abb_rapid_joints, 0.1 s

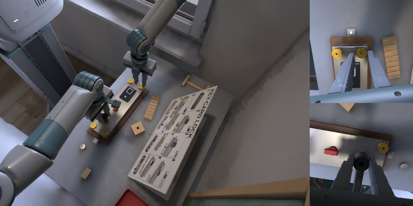R joints 68 29 -104 126 -121 82 -80, 392 -89 98, 0 0 -100, 2 -100 0, 31. L joints 93 25 -136 125 63 -53 -154, 421 142 97, 0 0 -100, 99 14 0, 28. Torso joints 776. Base. Camera 704 -260 852, -20 41 -89, 85 52 5
T_ROB_R: MoveAbsJ [67.6,29.1,-104.2,125.9,-120.8,82.2,-80.0], vmax, fine, tool0;
T_ROB_R: g_MoveTo 30.9;
T_ROB_L: MoveAbsJ [92.6,25.0,-135.5,124.6,62.8,-53.2,-153.8], vmax, fine, tool0;
T_ROB_L: g_MoveTo 28.5;
Set_torso [776.0];
Set_base [0.0,0.0,0.0];

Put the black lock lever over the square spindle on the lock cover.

T_ROB_R: MoveAbsJ [66.0,28.9,-105.1,124.0,-122.8,80.9,-80.9], vmax, fine, tool0;
T_ROB_R: g_MoveTo 22.0;
Set_base [0.1,0.0,0.0];
